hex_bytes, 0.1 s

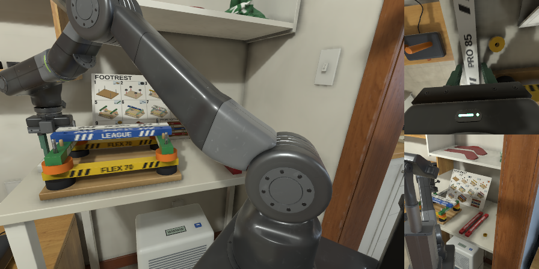R -472 270 601, 0 100 0, 95 0 32, 46. Base. Camera 286, 1 30 95, 100 -4 0

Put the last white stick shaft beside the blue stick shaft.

800800800800800800942800800800
